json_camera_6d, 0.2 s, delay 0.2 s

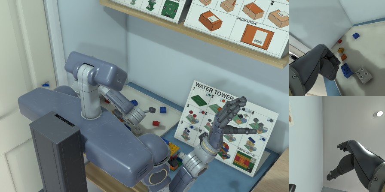R 313 61 1125, 91 -29 -30, -40 -83 -39, 96, tips 15 -12 123, 21 106 124, 4 106 125, -13 107 122, -28 104 102. L -100 119 1840, -15 59 80, 40 77 -50, 0, tips 21 -44 80, 17 -48 124, 6 -44 74, -10 -40 66, -22 -38 60. Base. Camera 1229, 1 -82 -58
{"right": {"position": [0.313, 0.061, 1.125], "rotation": [0.135, -0.472, 0.871, -0.395, -0.832, -0.390], "gripper": 0.096, "thumb": [0.015, -0.012, 0.123], "index": [0.021, 0.106, 0.124], "middle": [0.004, 0.106, 0.125], "ring": [-0.013, 0.107, 0.122], "little": [-0.028, 0.104, 0.102]}, "left": {"position": [-0.100, 0.119, 1.840], "rotation": [0.906, -0.242, 0.348, 0.397, 0.772, -0.496], "gripper": 0.000, "thumb": [0.021, -0.044, 0.080], "index": [0.017, -0.048, 0.124], "middle": [0.006, -0.044, 0.074], "ring": [-0.010, -0.040, 0.066], "little": [-0.022, -0.038, 0.060]}, "base": [0.000, 0.000, 0.000]}

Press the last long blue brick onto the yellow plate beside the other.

{"right": {"position": [0.313, 0.061, 1.125], "rotation": [0.135, -0.472, 0.871, -0.395, -0.832, -0.390], "gripper": 0.096, "thumb": [0.015, -0.012, 0.123], "index": [0.021, 0.106, 0.124], "middle": [0.004, 0.106, 0.125], "ring": [-0.013, 0.107, 0.122], "little": [-0.028, 0.104, 0.102]}, "left": {"position": [-0.101, 0.125, 1.832], "rotation": [0.902, -0.246, 0.355, 0.405, 0.770, -0.493], "gripper": 0.000, "thumb": [0.021, -0.044, 0.080], "index": [0.017, -0.048, 0.125], "middle": [0.006, -0.044, 0.075], "ring": [-0.010, -0.040, 0.066], "little": [-0.022, -0.038, 0.060]}, "base": [0.000, 0.000, 0.000]}
